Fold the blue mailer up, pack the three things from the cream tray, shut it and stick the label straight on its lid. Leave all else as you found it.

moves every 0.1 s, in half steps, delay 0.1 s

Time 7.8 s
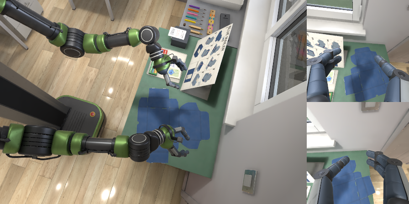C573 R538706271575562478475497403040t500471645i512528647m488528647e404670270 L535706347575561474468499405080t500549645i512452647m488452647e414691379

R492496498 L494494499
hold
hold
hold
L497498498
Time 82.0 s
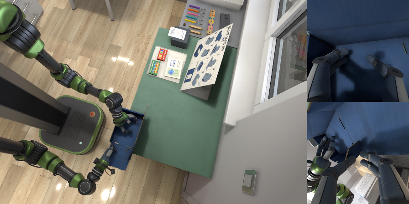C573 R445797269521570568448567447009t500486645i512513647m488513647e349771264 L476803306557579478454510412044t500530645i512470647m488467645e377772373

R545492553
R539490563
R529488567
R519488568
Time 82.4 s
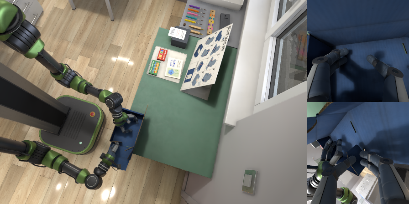C573 R453796277521571568448567447009t500487645i512513647m488513647e353770265 L476803306557579478454510412044t500530645i512470647m488467645e377772373

R509490562t500498500 Lt500501501
R500494549t500499500
R498496534
R499498513
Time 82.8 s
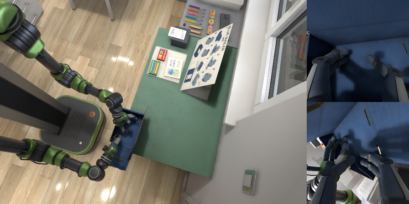C573 R455794287521571568448567447011t500485645i512513647m488513647e352771267 L476803306557579478454510412044t500530645i512470647m488467645e377772373

R503500495
R505504477
R503508460
R496512446
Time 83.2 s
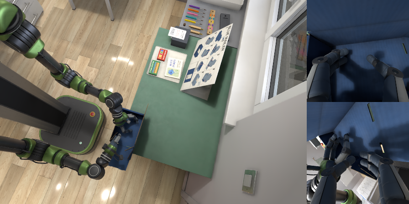C573 R455794286521570568448567447010t500485645i512513647m488512647e353771267 L476803306557579478453510412044t500530645i512470647m488467645e377772373

R487514436m500501500
R475514433
R472506438499502497500
R475488452501510491500
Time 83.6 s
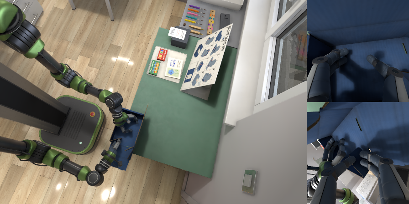C573 R453796277521570568448567447011t500485645i512513647m488513647e353770264 L476803306557579478454510412044t500530645i512470647m488467645e377772373

R492464471501522482500
R513436494503538472500
R535414512504550463500
R553404525504556455500
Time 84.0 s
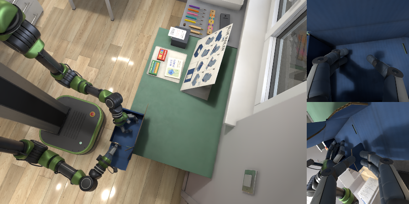C573 R452790272537567565449573454011t500485645i512513647m488513647e345772268 L476803306557579478454510412044t500530645i512470647m488467645e377772373

R564408525504556455500
R572428513504548463500
R574450494505536473500
R573472469
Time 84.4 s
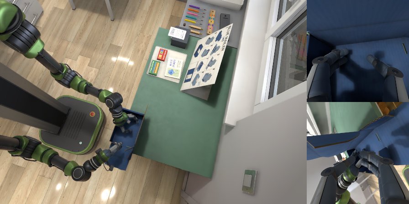C573 R461777275564556553455583468011t500485645i512513647m488513647e338773272 L476803306557579478454510412044t500530645i512470647m488467645e377772373

R571486452501510491500
R573496446
R576498452
R578500468
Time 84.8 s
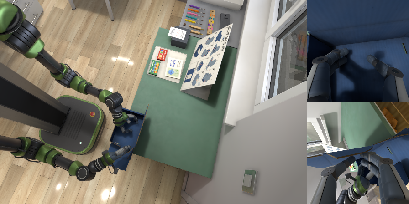C573 R473773268573550547458587473011t500485645i512514647m488513647e348772268 L476803306557579478454510412044t500530645i512470647m488467645e377772373

R571500483i500499499
R556502492
R533504492
R507508476 Lt500502501
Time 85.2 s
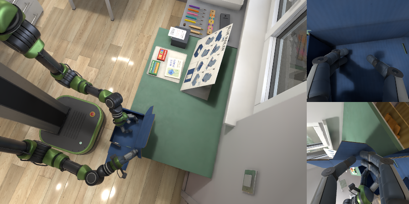C573 R483773265573550547458587473008t500488644i512513646m488513647e356769265 L476803306557579478454510412044t500530645i512470647m488467645e377772373

R486514461
R474518447t500497501
R469518446t500498501 Lt500501501
R476514459
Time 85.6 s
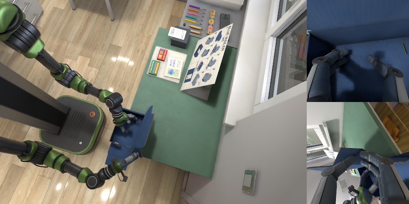C573 R482775259573550547458587473010t500486645i512513646m488513647e355770263 L476803306557579478454510412044t500530645i512470647m488467645e377772373

R485508475t500499501
hold
hold
Rt500501500
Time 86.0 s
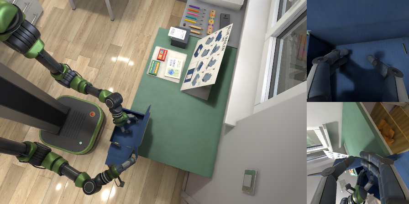C573 R479776255573550547458587473011t500485646i512513646m488513647e355770263 L476803306557579478454510412044t500530645i512470647m488467645e377772373

R502502501
hold
hold
hold
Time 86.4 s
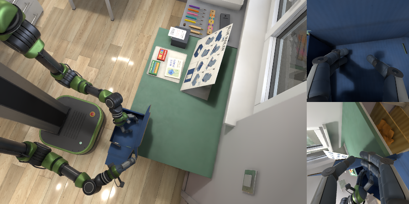C573 R479776254573550547458587473010t500485646i512513646m488513647e355770262 L476803306557579478454510412044t500530645i512470647m488467645e377772373

Rt500501499
R502502501
hold
hold
R502502501
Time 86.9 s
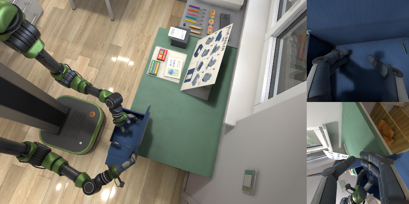C573 R479776254573550547458587473009t500487645i512513646m488513647e355770263 L476803306557579478454510412044t500530645i512470647m488467645e377772373

R503506495t500499500
R509514485
R519530465
R531550446
R537566443
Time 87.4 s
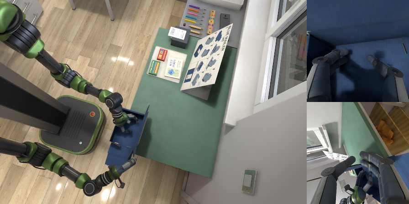C573 R480778253573550547458587473010t500486645i512513646m488513647e356769261 L476803306557579478454510412044t500530645i512470647m488467645e377772373

R537578459
R530574493
R523562535
R506542560
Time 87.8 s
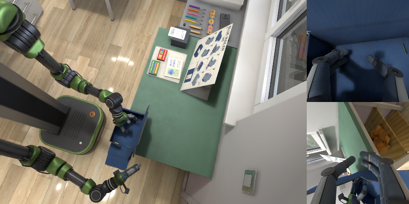C573 R486790246573550547458587473010t500486645i512513646m488513647e363766257 L476803306557579478454510412044t500530645i512470647m488467645e377772373

R484522565 Lt500502501
R456508557
R431502547
R422502544
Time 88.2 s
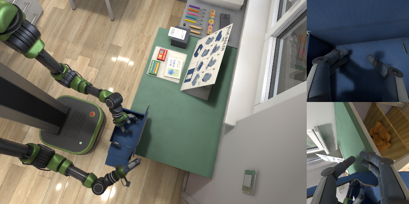C573 R483794255573550547458587473010t500486645i512513646m488513647e357769262 L476803306557579478453510412044t500530645i512470647m488467645e377772373

R424504548 Lt500501501
R438508551
R452512555
R468516556
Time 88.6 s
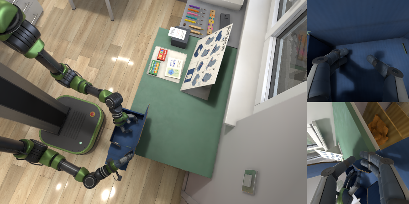C573 R471794262573550547458587473010t500486645i512513646m488513646e345772268 L476803306557579478454510412044t500530645i512470647m488467645e377772373

R481516554
R497514552
R508512549
R518508544
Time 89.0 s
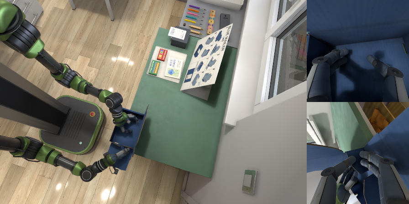C573 R468796270573550547458587473010t500486645i512513646m488513646e341773271 L476803306557579478454510412044t500530645i512470647m488467645e377772373

R525504539t500500501
R526500530 Lt500502501
R524498522t500499501
hold
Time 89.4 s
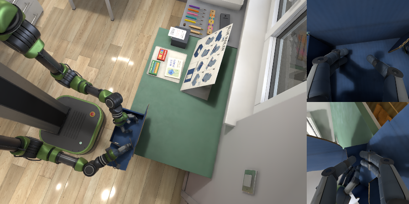C573 R471797276573550547458587473008t500487645i512513646m488513646e342773271 L476803306557579478454510412044t500530645i512470647m488467645e377772373

R504500500t500498501
R490502489
R480504479t500498501 Lt500501501
R477504469t500498500
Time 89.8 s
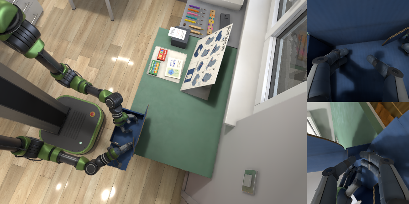C573 R472797276573550547458587473010t500486646i512513646m488513646e342773271 L476803306557579478454510412044t500530645i512470647m488467645e377772373

R479500461
R485494456
R489490453496500500500
R482490452483502494500t500501500
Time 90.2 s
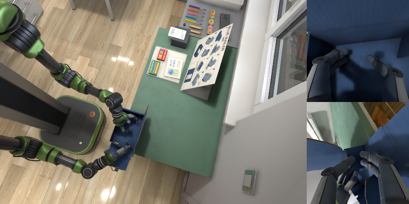C573 R468796270573550547458587473011t500485646i512513646m488513646e341773271 L476803306557579478454510412044t500530645i512470647m488467645e377772373

R465492453462506489500
R444496457442510484500
R422500462425512478500
R408504470412514475500t500491499i500509500m500509500
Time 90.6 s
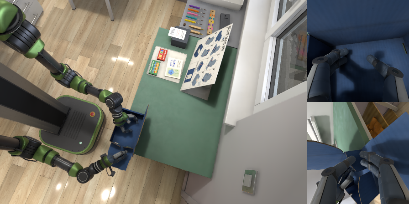C573 R463795263577553534462582457010t500486646i512513646m488513646e333773274 L476803306557579478454510412044t500530645i512470647m488467645e377772373

R398510480406514471500t500483499i500517500m500517500
R395514492403516471500t500483500i500517500m500517500
R393516503401516470500m500511500
R394520508403516471500
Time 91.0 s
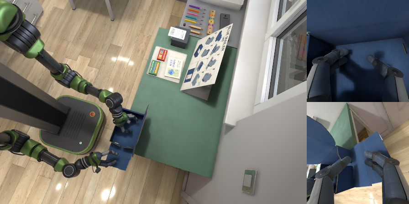C573 R449796259586551505468561428036t500472645i512525646m488526647e319772281 L476803306557579478454510412044t500530645i512470647m488467645e377772373

R398524510406514471500
R411534511417512475500
R431548514434510481500
R458566514453506488500
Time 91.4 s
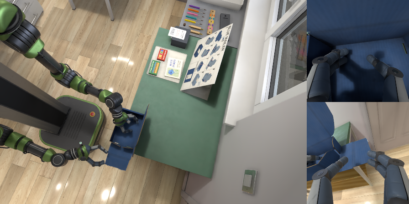C573 R431800260592529475468520407046t500468646i512531646m488531647e296765288 L476803306558579478454510412044t500530645i512470647m488467645e377772373

R485582517474504493500
R508584514
R524574510
R539554501 Lt500502501
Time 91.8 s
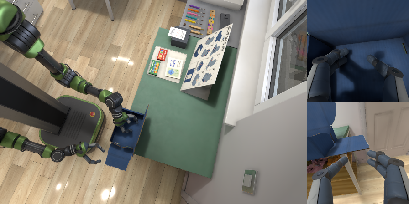C573 R428811262593521469466507406046t500468646i512531646m488531647e297766284 L476803306558579478454510412044t500530645i512470647m488467645e377772373

R551532493
R556514489
R549504488
R536500491
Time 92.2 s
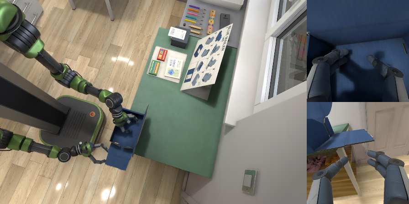C573 R436816261593520468466507406046t500468646i512531646m488531647e304769282 L476803306558579478454510412044t500530645i512470647m488467645e377772373

R520500494
hold
hold
hold
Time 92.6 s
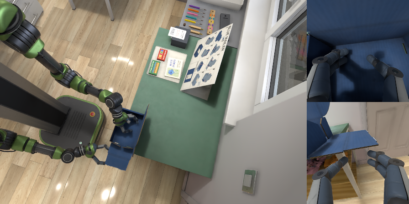C573 R439816260593521468466507406046t500468646i512531646m488531647e306770281 L476803306558579478454510412044t500530645i512470647m488467645e377772373

R502492501
R502480501497500501500
R504462500488496504500
R505448499477492507500
R507440500459488513500
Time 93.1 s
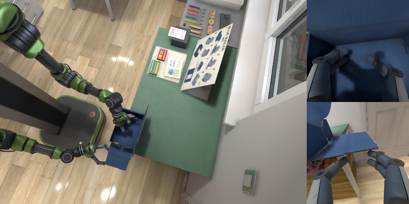C573 R439813260593521469467504406046t500468646i512531646m488531647e304769282 L476803306558579478454510412044t500530645i512470647m488467645e377772373

R509438501445484518500
R511438505434482520500
R512438507429482525500
R515440514426480525500
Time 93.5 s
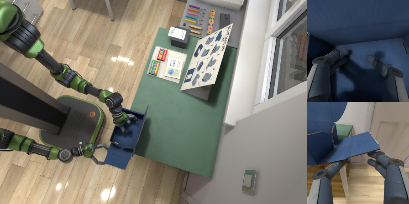C573 R440803261594520471476474406046t500468646i512531646m488531647e303769282 L476803306557579478454510412044t500530645i512470647m488467645e377772373

R516442519425480527500
R519446526424480529500
R521450531422480532500t500501500
R522454537421478534500
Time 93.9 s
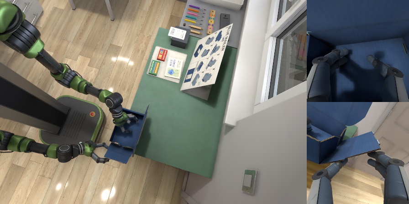C573 R442795264594522473493437423047t500467646i512531646m488531647e304769278 L476803306558579478454510412044t500530645i512470647m488467645e377772373

R524458541421478534500
R525466543423478535500
R526472546423478535500t500502499
R527480544423472538500
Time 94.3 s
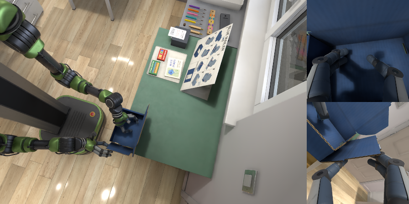C573 R446789270593527474514411457047t500467646i512531646m488531647e313772273 L476803306558579478454510412044t500530645i512470647m488467645e377772373

R525486539427468540500
R523496531430462542500
R522502525434460544500i500500501
R520506521434458547500t500499501
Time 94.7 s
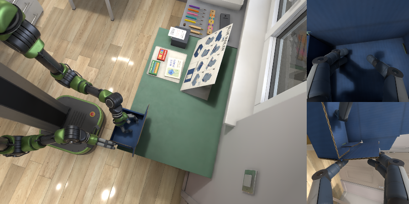C573 R449786276591536477536407498045t500469645i512531646m488531647e325773273 L476803306558579478454510412044t500530645i512470647m488467645e377772373

R518510520434456547500i500500501
R516514519437454546500
R516514517442454545500
R512514514453452542500
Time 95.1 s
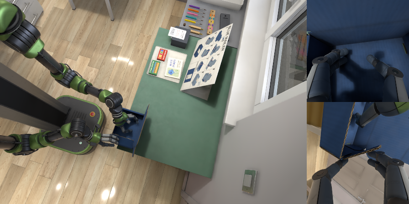C573 R451787279585549483552424539046t500468646i512532647m488531647e335773276 L476803306558579478454510412044t500530645i512470647m488467645e377772373

R510514511462452540500i500499500
R508514510470450538500
R506512506475450537500
R506510506479452534500i500498499 Lt500501501
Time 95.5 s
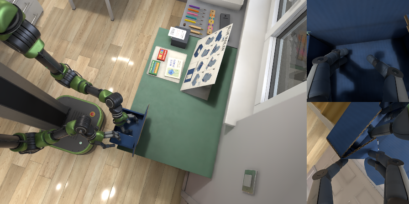C573 R452789281577563492552446566047t500468646i512532647m488531647e341773277 L476803306557579478454510412044t500530645i512470647m488467645e377772373

R505508503480454532500
R505508503484458530500
R503506502486462527500
R504506500490468524500
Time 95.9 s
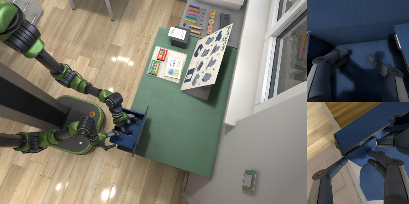C573 R453790282567574501543460581046t500468646i512531647m488531647e345772278 L476803306557579478454510412044t500530645i512470647m488467645e377772373

R505504499491472523500i500498500
R507504500494474522500
R507504500492476521500t500505500i500495500m500496500
R505508499492478521500
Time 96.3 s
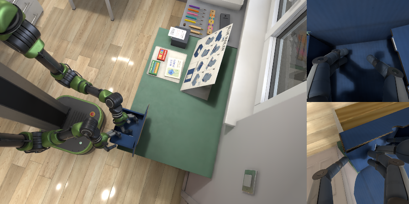C573 R453790282557582508533469589046t500468646i512531646m488531647e349772278 L476803306557579478454510412044t500530645i512470647m488467645e377772373

R507512497492482521500t500501500i500499500m500499500
R508518495491486518500t500507498i500494499m500495499
R508526495490490517500t500515495i500488497m500489497
R507530497489494514500t500511497i500490498m500492498
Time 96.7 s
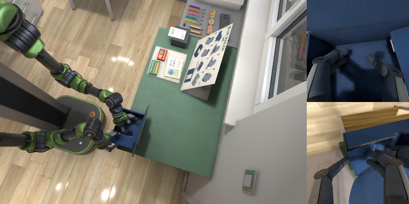C573 R454792282545589510526476594038t500473645i512530647m488526646e355770279 L476803306557579478454510412044t500530645i512470647m488467645e377772373

R505534499487498513500t500506499
R505538503488500512500i500493499
R503538502488500512500t500505500i500493499m500498500 Lt500502501
R502534501492500509500t500504500i500496500m500499501
